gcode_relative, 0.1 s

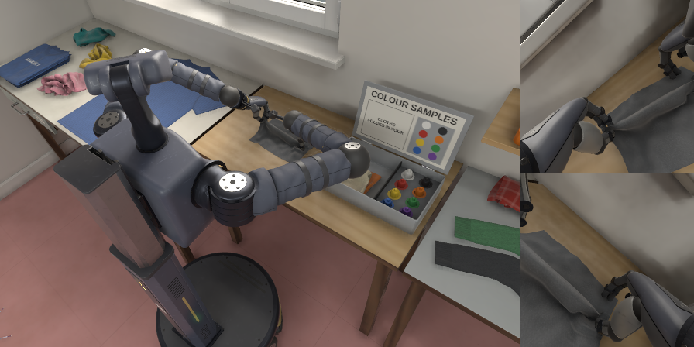R 592 -84 16, 0 1 -100, 100 2 0, 37, tips 14 18 124, 24 70 125, 7 70 125, -10 40 66, -21 39 59. L 578 118 54, 9 -3 -100, -99 11 -9, 0, tips 17 -43 122, 23 -57 125, 7 -56 124, -10 -43 56, -22 -42 51. Base. Camera -259 -649 1006, 47 47 -75, 61 -79 -11

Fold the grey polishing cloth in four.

T1 G91 G1 X-0.8 Y-0.1 Z-0.1 A0.0 B0.0 C0.0 S52.9
T1 M100 (thumb) 0.4 -2.7 -0.6
T1 M100 (index) 0.0 2.4 0.0
T1 M100 (middle) 0.0 2.3 0.0
